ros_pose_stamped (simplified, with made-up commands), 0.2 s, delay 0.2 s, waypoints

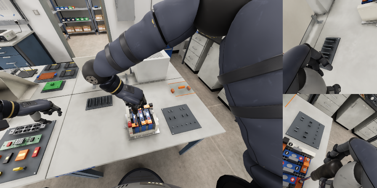R 400 11 304, 0 0 -100, -1 -100 0, 26, tips 16 24 124, 24 67 125, 6 65 125, -10 42 56, -22 42 51. L 391 400 242, 0 0 -100, -82 57 0, 19, tips 15 -23 125, 16 -70 125, 6 -43 74, -10 -40 66, -21 -39 59. Base. Camera 131 -5 675, 67 -4 -74, -5 -100 0
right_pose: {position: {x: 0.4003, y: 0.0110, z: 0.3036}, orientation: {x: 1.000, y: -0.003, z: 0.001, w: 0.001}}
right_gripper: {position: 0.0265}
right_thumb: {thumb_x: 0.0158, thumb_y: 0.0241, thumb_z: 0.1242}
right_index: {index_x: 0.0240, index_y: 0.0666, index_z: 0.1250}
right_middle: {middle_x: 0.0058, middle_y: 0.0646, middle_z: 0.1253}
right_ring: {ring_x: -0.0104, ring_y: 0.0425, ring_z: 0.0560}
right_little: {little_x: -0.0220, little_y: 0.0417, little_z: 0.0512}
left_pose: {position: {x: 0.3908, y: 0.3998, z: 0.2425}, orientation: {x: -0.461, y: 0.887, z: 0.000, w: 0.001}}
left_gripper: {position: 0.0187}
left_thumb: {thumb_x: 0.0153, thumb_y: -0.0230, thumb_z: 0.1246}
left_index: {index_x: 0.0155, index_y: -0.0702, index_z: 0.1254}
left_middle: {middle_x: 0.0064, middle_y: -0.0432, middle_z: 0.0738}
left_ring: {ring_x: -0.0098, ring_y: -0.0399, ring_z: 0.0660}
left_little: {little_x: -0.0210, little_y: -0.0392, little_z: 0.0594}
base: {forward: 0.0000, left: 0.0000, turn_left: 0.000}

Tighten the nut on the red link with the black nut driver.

right_pose: {position: {x: 0.3988, y: 0.0120, z: 0.3034}, orientation: {x: 1.000, y: -0.002, z: 0.002, w: 0.002}}
right_gripper: {position: 0.0123}
right_thumb: {thumb_x: 0.0158, thumb_y: 0.0261, thumb_z: 0.1242}
right_index: {index_x: 0.0240, index_y: 0.0656, index_z: 0.1250}
right_middle: {middle_x: 0.0058, middle_y: 0.0636, middle_z: 0.1253}
right_ring: {ring_x: -0.0106, ring_y: 0.0428, ring_z: 0.0556}
right_little: {little_x: -0.0214, little_y: 0.0409, little_z: 0.0516}
left_pose: {position: {x: 0.3899, y: 0.4001, z: 0.2428}, orientation: {x: -0.461, y: 0.887, z: -0.001, w: 0.001}}
left_gripper: {position: 0.0186}
left_thumb: {thumb_x: 0.0157, thumb_y: -0.0233, thumb_z: 0.1246}
left_index: {index_x: 0.0154, index_y: -0.0699, index_z: 0.1254}
left_middle: {middle_x: 0.0064, middle_y: -0.0437, middle_z: 0.0739}
left_ring: {ring_x: -0.0099, ring_y: -0.0398, ring_z: 0.0660}
left_little: {little_x: -0.0207, little_y: -0.0392, little_z: 0.0594}
base: {forward: 0.0001, left: 0.0001, turn_left: 0.000}
